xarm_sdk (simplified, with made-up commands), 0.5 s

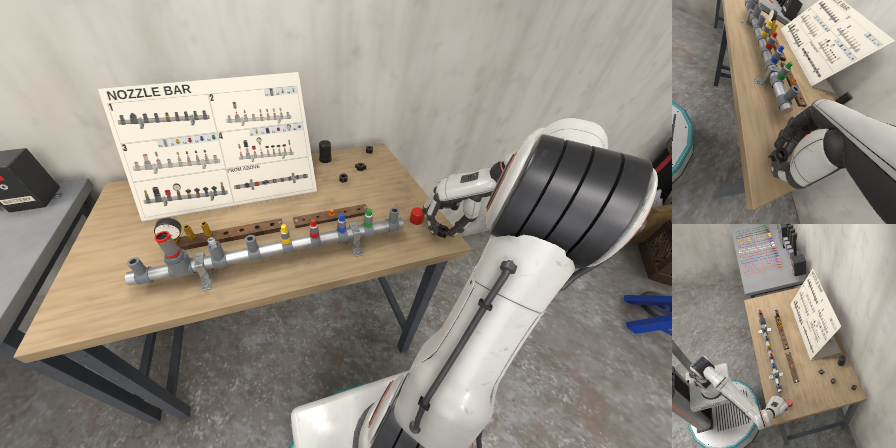R 465 -314 45, 0 -1 -100, 65 76 -1, 23, tips 22 44 177, 34 89 178, 9 88 178, -14 58 85, -30 57 77. Base. Camera 20 131 597, 69 -20 -70, -28 -96 0
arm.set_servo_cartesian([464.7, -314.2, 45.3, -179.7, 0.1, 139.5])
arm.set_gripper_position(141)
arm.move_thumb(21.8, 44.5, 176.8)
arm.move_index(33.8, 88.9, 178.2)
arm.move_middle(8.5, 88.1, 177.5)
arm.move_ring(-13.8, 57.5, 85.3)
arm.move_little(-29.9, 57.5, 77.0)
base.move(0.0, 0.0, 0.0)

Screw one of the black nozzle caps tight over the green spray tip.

arm.set_servo_cartesian([487.2, -233.2, 125.8, -179.9, 0.1, 139.5])
arm.set_gripper_position(49)
arm.move_thumb(22.6, 57.3, 173.6)
arm.move_index(32.9, 82.5, 176.3)
arm.move_middle(8.3, 82.0, 175.2)
arm.move_ring(-14.7, 58.8, 80.3)
arm.move_little(-30.5, 59.1, 72.3)
base.move(0.1, -0.1, 0.0)
